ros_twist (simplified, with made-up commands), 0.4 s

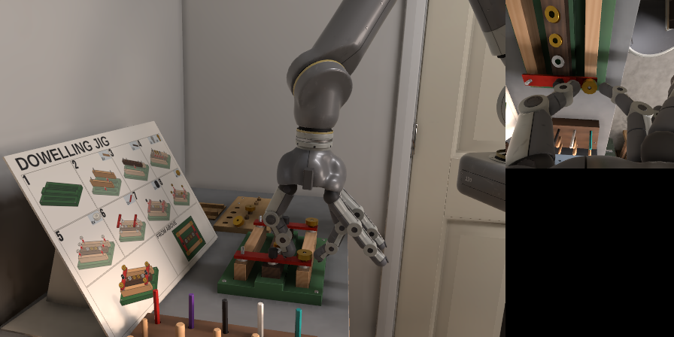R 514 20 946, 3 -2 -100, -91 41 -3, 30, tips 0 -28 176, 30 124 157, 0 25 178, -30 122 159. Base. Camera 743 673 1243, -20 -95 -23, -98 20 2

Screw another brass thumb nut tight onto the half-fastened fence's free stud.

twist: {linear: {x: 0.000, y: -0.001, z: 0.000}, angular: {x: 0.00, y: 0.00, z: -0.04}}
gripper: {position: 0.022}
thumb: {thumb_x: 0.000, thumb_y: 0.014, thumb_z: -0.002}
index: {index_x: 0.000, index_y: 0.000, index_z: 0.000}
middle: {middle_x: 0.000, middle_y: -0.008, middle_z: -0.001}
ring: {ring_x: 0.000, ring_y: 0.000, ring_z: 0.000}
cmd_vel: {linear: {x: 0.000, y: 0.000}, angular: {z: 0.000}}
